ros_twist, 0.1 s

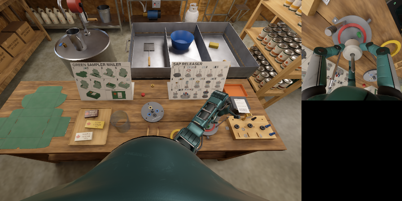R 453 -380 140, -1 0 -100, -30 95 0, 45, tips 0 -28 152, 27 16 152, -28 16 152. Base. Head 1 57. Camera 100 2 862, 54 1 -84, 3 -100 0

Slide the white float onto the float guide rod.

twist: {linear: {x: 0.001, y: 0.001, z: -0.047}, angular: {x: 0.00, y: 0.00, z: 0.00}}
gripper: {position: 0.031}
thumb: {thumb_x: 0.000, thumb_y: 0.000, thumb_z: 0.000}
index: {index_x: 0.000, index_y: 0.000, index_z: 0.000}
middle: {middle_x: 0.000, middle_y: 0.000, middle_z: 0.000}
cmd_vel: {linear: {x: 0.000, y: 0.000}, angular: {z: 0.00}}
head: {pan: 0.00, tilt: 0.00}
